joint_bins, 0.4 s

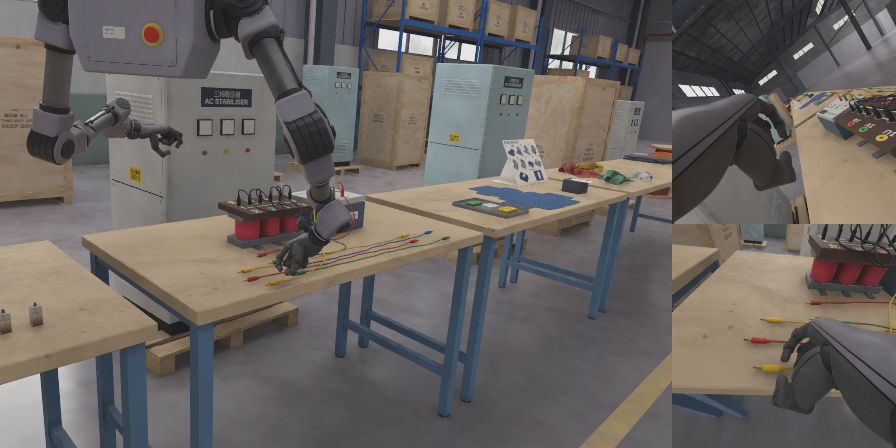R joints -37 32 97 78 -51 -49, 125 -311 32, -35 33 -88, 82 57 -11, 10, tips 16 29 109, 22 64 109, 5 44 74, -11 40 66, -27 37 59. L joints -3 13 113 62 -51 -45, 512 172 285, 43 -43 -80, -61 51 -60, 10, tips 15 -29 108, 22 -64 109, 5 -44 75, -11 -40 66, -27 -37 59. Torso joints 710. Base. Camera -1229 -610 552, 96 12 -26, 14 -99 7

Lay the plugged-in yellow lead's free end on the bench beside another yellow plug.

132 125 121 130 125 123 25 128 128 128 128 128 128 128 128 128 128 128 128 128 128 128 128 128 128 128 128 128 27 128 128 128 128 128 128 128 128 128 128 128 128 128 128 128 128 128 128 128
